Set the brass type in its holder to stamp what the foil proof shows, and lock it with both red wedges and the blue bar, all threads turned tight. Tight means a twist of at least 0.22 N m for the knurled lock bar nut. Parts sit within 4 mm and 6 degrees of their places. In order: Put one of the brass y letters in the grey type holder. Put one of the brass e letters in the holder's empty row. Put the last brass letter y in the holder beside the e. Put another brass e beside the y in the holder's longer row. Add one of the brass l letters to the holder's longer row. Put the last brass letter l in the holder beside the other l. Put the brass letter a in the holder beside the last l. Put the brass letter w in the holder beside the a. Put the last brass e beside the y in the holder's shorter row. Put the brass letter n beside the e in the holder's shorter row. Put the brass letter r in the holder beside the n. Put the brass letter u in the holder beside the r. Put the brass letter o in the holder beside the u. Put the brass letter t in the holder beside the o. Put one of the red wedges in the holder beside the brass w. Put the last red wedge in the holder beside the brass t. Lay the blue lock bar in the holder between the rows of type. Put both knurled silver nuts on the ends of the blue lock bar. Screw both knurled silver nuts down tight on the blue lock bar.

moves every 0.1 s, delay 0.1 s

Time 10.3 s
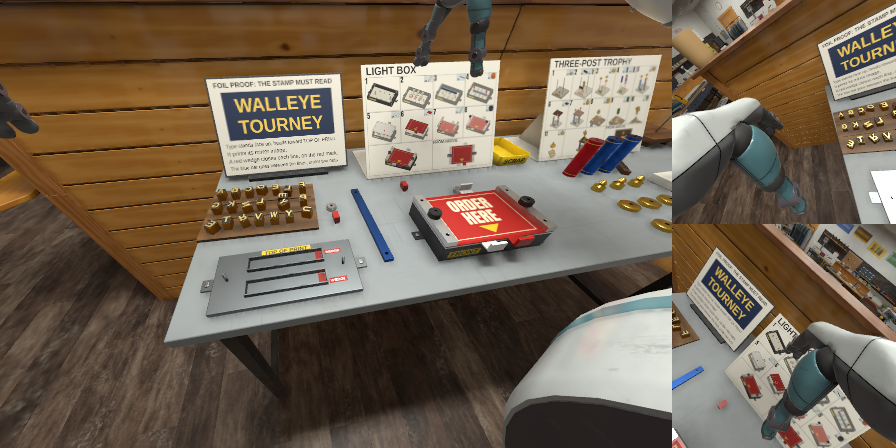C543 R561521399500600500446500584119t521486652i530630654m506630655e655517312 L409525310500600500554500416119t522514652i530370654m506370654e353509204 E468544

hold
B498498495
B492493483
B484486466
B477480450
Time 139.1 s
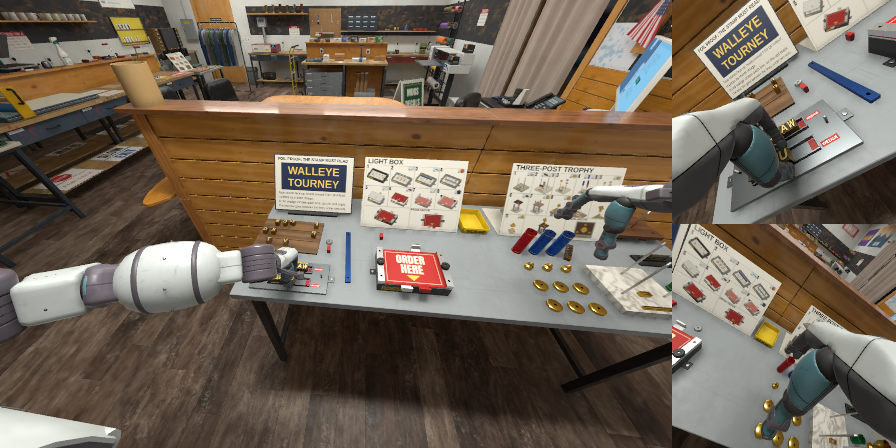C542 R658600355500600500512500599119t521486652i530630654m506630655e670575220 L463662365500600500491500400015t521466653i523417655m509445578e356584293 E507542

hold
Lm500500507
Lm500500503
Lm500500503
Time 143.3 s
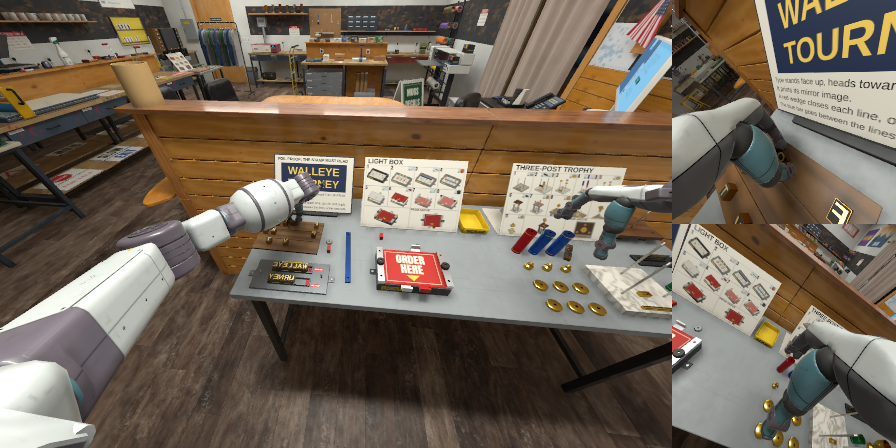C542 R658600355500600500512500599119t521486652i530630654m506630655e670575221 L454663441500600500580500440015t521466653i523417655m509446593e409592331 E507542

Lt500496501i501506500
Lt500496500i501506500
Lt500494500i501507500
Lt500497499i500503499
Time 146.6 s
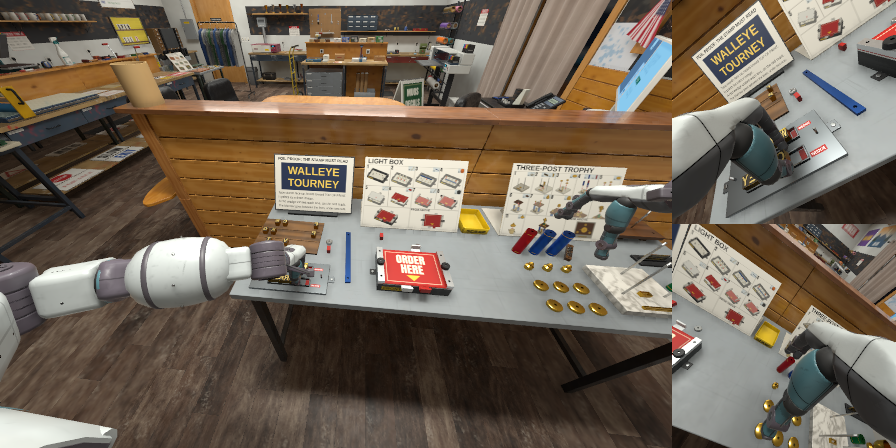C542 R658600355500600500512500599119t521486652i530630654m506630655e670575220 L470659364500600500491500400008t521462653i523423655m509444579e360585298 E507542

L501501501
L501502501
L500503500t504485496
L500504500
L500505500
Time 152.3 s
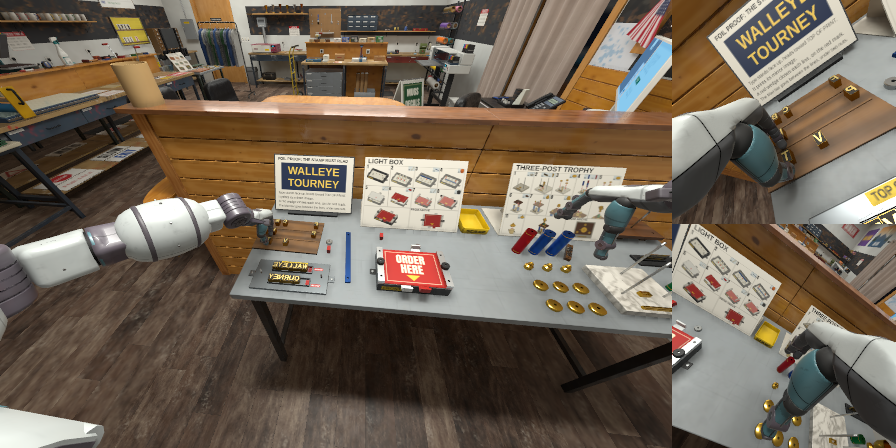C542 R658600355500600500512500599119t521486652i530630654m506630655e670575220 L433660412500600500489500401015t521467653i523417655m508446593e358577300 E507542

L500505500
L500503500
hold
hold
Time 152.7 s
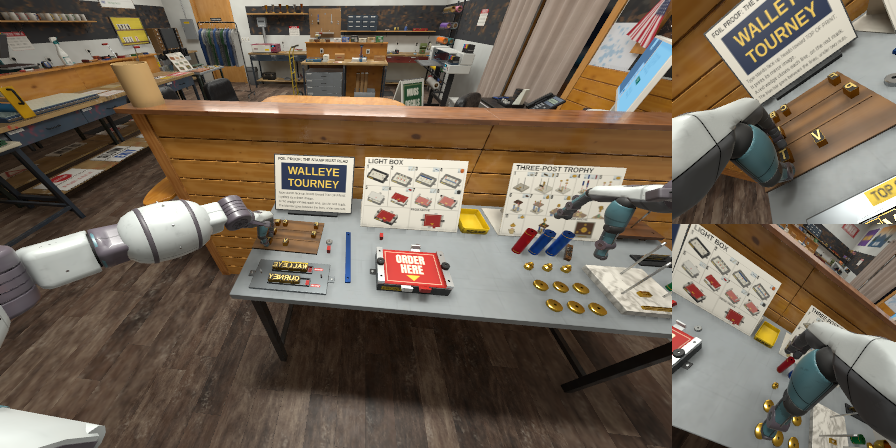C542 R658600355500600500512500599119t521486652i530630654m506630655e670575220 L433662412500600500489500401015t521467653i523417655m508446593e359578300 E507542

Lt500498500i500503500
Lt500495500i501506500
Lt500495500i501506500
Lt500495500i500502500
Lt500500499i500503499
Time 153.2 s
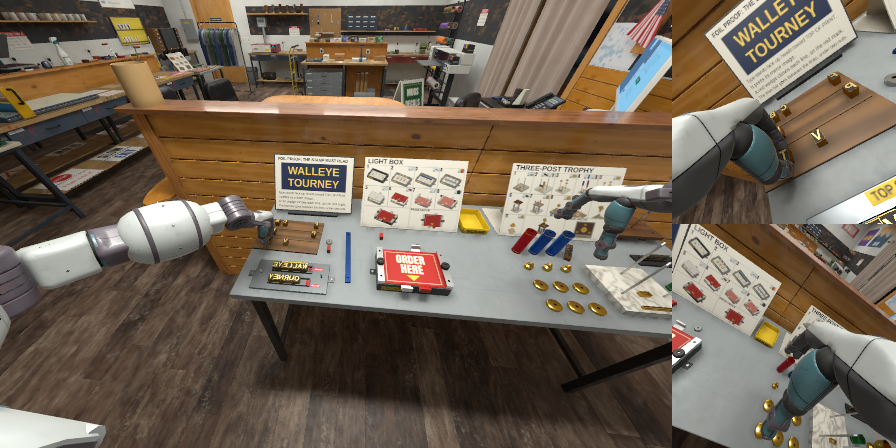C542 R658600355500600500512500599119t521486652i530630654m506630655e670575220 L433662412500600500489500401009t521463654i524421656m508446593e359578300 E507542

Lt501495498i501508498m500500499
L500501500t501490497i502513496m500501496
Lt501485496i502515496
L500499500m500500496
L500495500i502513496m500500496
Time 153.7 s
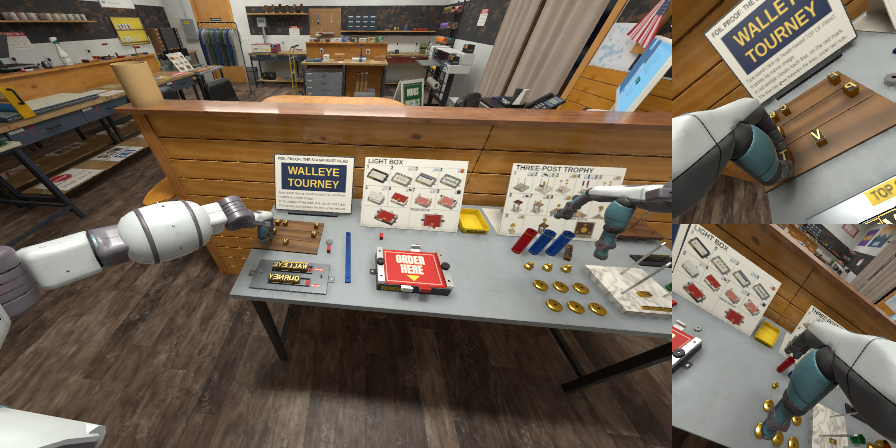C542 R658600355500600500512500599119t521486652i530630654m506630655e670575220 L433662412500600500489500401007t521462653i524423655m508446590e359578300 E507542

L500490500m500500496
L502482498m500500496e496490500
L505478493e495488499
L518478479t502486496m500500496
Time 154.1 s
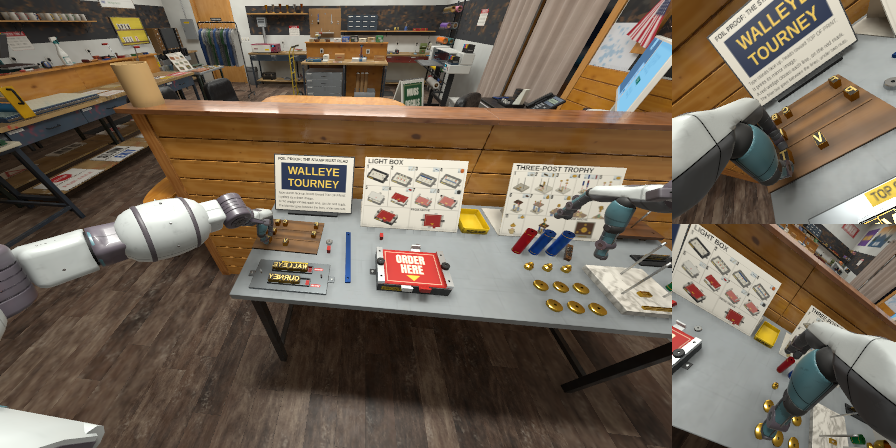C542 R658600355500600500512500599119t521486652i530630654m506630655e670575220 L433658411500600500489500401007t521462653i524423655m508446585e358576299 E507542

L531483463500499500500
L540490452m500500496
L542494449499498500500
L543497449m500499498e503507501
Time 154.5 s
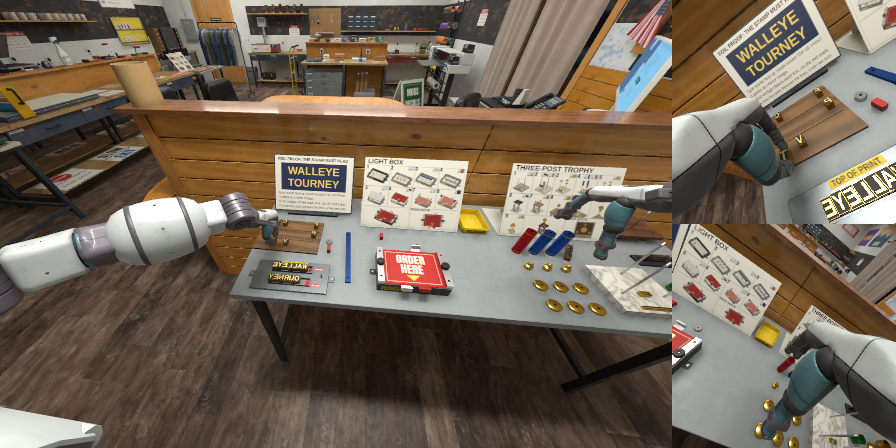C542 R658600355500600500512500599119t521486652i530630654m506630655e670575220 L444651399500600501490501401007t521462653i524423655m509446581e356575297 E507542

L544500449499499500500e506509504
L544503449499499500500e510513506
L542506450499499500500e513517508
L535508458499499500500e513517508
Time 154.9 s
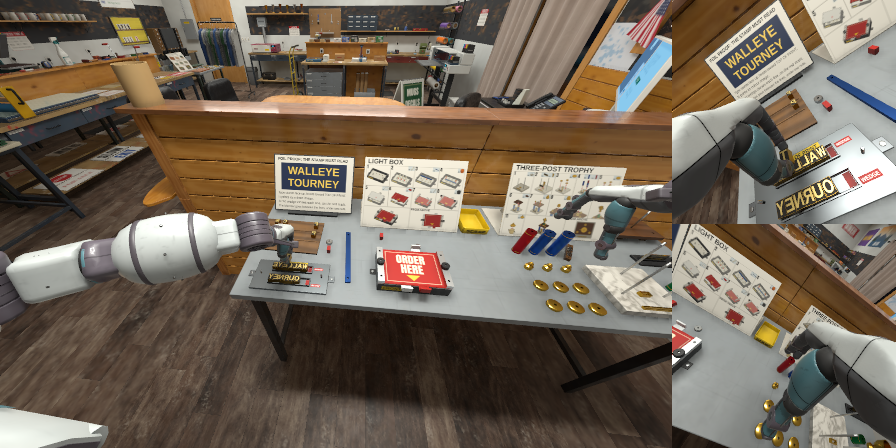C542 R658600355500600500512500599119t521486652i530630654m506630655e670575220 L462651378500600500492500400007t521462653i524423655m509445579e358579298 E507542

L527511467499499500500e513517507
L516512482e509512504
L507514492
L501511499
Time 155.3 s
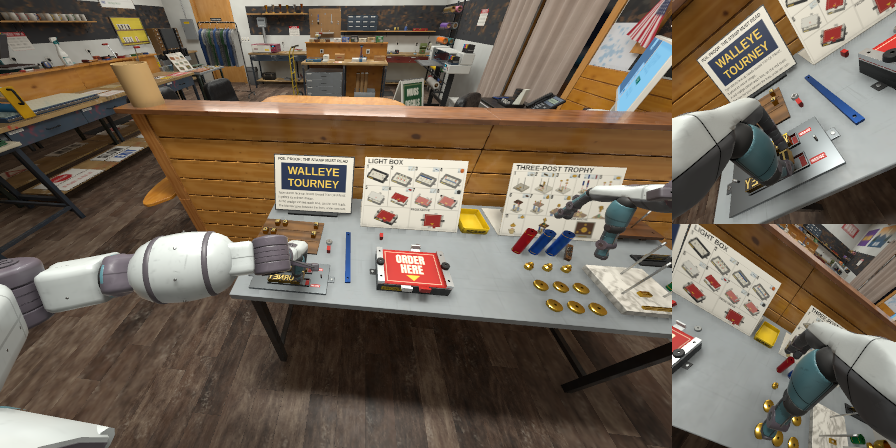C542 R658600355500600500512500599119t521486652i530630654m506630655e670575220 L473655364500600500493500400007t521462653i524423655m509445579e362585300 E507542

L500506500500500500500
hold
L500501500
hold
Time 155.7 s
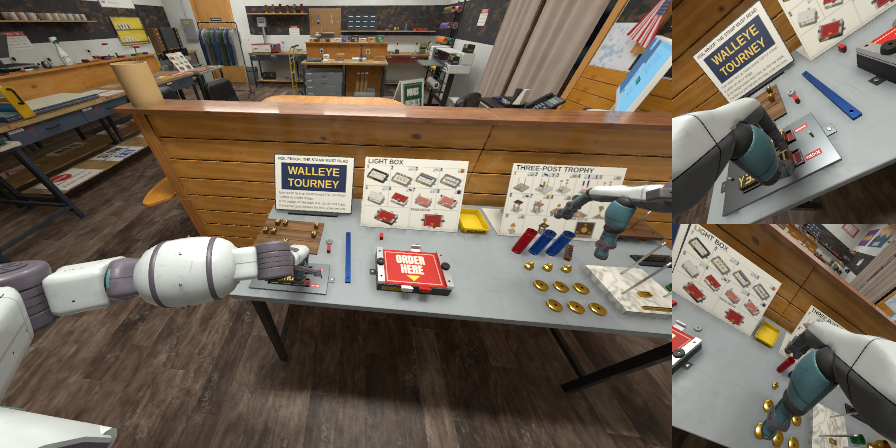C542 R658600355500600500512500599119t521486652i530630654m506630655e670575220 L473658364500600500494500400007t521462653i524423655m509445579e363587300 E507542

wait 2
L500500500500499500500
L500501501500496500500
L501503501500496500500
L501505501
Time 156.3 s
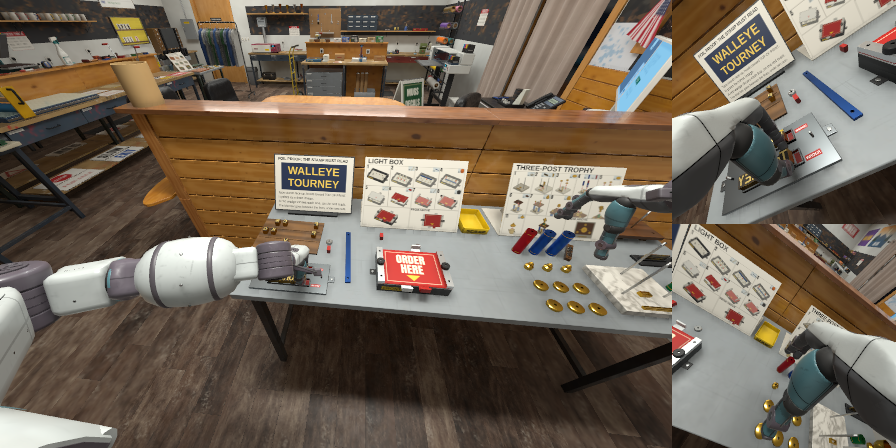C542 R658600355500600500512500599119t521486652i530630654m506630655e670575220 L473658364500600500496500400007t521462653i524423655m509445579e363587300 E507542

L500505500
L499505500
L499504500
L498503500
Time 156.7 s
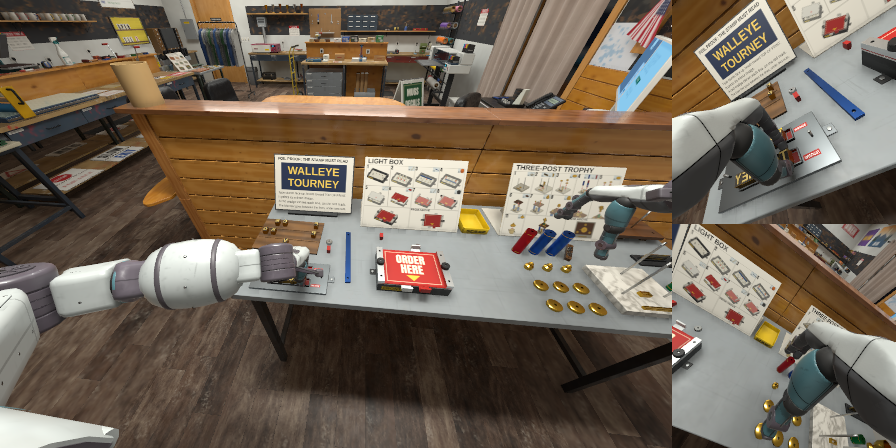C542 R658600355500600500512500599119t521486652i530630654m506630655e670575220 L473661364500600500497500400007t521462653i524423655m509445579e364589300 E507542

L498502501
L497501501
Lt503486496m500499499
L499500500
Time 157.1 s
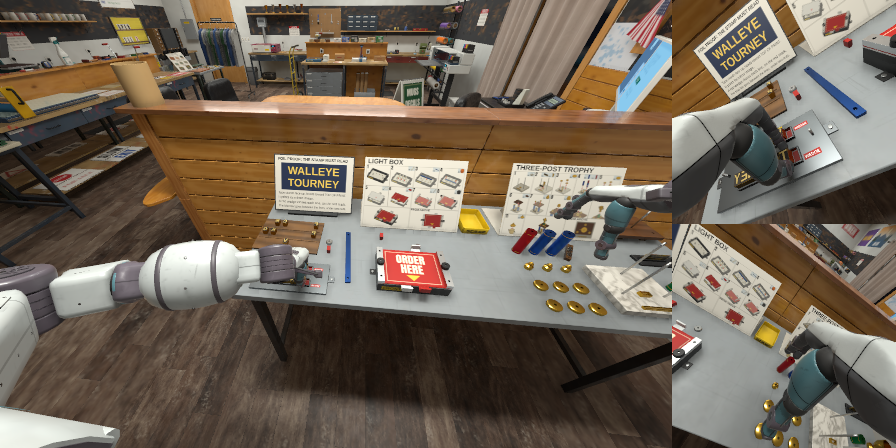C542 R658600355500600500512500599119t521486652i530630654m506630655e670575220 L473662364500600500497500400007t521462653i524423655m509445579e364589300 E507542

Lt502493498i501507498
Lt499500500i500501500m500501501
Lt499501500i500499500
hold
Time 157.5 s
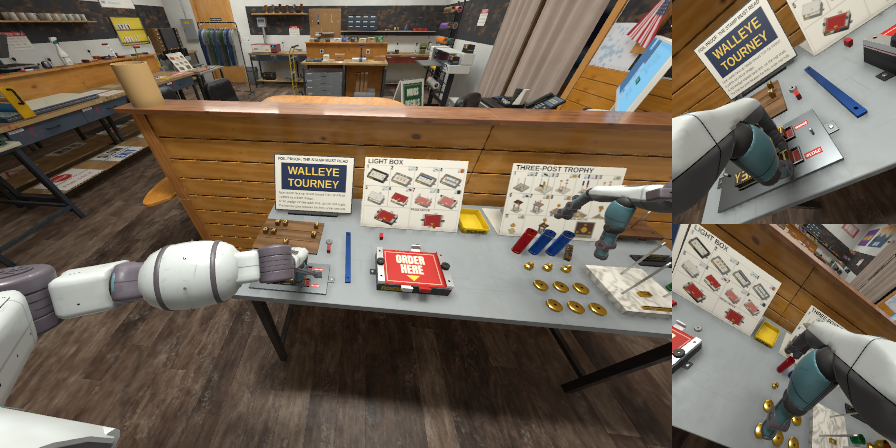C542 R658600355500600500512500599119t521486652i530630654m506630655e670575220 L472662364500600500497500400009t522463653i524423655m509444578e363589300 E507542

Lt500501500i500499500
Li500499500
Lt500503500i500497500
hold
Lt500502500m500500501
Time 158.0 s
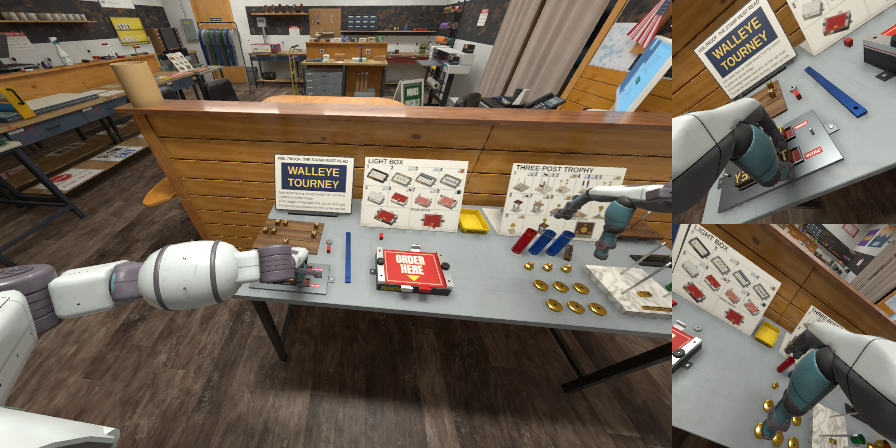C542 R658600355500600500512500599119t521486652i530630654m506630655e670575220 L472662364500600500497500400014t521466653i524419655m509445579e363589300 E507542

Li499498500m500501507
Lm500500507
Lm500500508
Lm500500504
